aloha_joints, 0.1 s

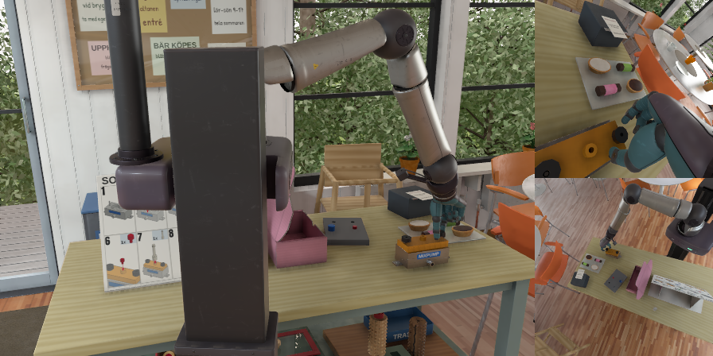R joints 66 75 4 76 -83 -17 52, 394 -499 80, 0 0 -100, 87 -50 0, 26, tips 15 19 124, 15 75 126, 6 44 70, -10 41 61, -21 40 56. Torso joints 907. Base. Camera -823 -139 589, 96 8 -28, 8 -100 -2
[1.146, 1.305, 0.063, 1.330, -1.451, -0.297, 0.907, 0.27, 0.015, 0.019, 0.124, 0.015, 0.075, 0.126, 0.006, 0.044, 0.070, -0.010, 0.041, 0.061, -0.021, 0.040, 0.056, 0.907, 0.000, 0.000, 0.000]

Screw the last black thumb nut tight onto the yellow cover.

[1.149, 1.303, 0.064, 1.337, -1.442, -0.298, 0.894, 0.26, 0.015, 0.019, 0.125, 0.015, 0.074, 0.125, 0.006, 0.044, 0.073, -0.010, 0.041, 0.063, -0.021, 0.040, 0.058, 0.907, 0.000, 0.000, 0.000]
